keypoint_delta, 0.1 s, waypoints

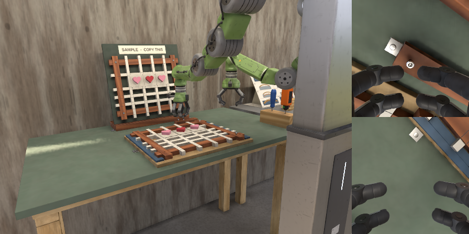R 290 245 1233, -1 100 0, -96 -1 26, 52, tips 19 -34 133, 18 34 133, -18 34 133, -18 -34 134. L 21 320 1296, 0 100 0, 51 0 86, 14, tips 19 15 131, 18 -15 130, -18 -15 130, -18 15 130. Base. Camera 1210, -1 24 97, 100 3 0

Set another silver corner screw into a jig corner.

R500500500495500502504500498t500500500i500500500m500500500r500500500 L499516501498500496502500504t500500500i500500500m500500500r500500500 B500499500
